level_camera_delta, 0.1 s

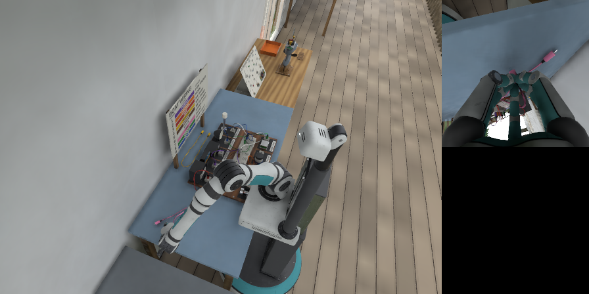R -190 1347 601, -7 80 60, -9 -60 79, 7, tips 0 -10 146, 10 -3 145, 9 8 146, -9 9 146, -10 -4 145. Base. Camera 2196, 3 76 65, 100 -4 0

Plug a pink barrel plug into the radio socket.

R500508497506500501493t500503498i496500498m494496496r506495496l506502497 B500500500
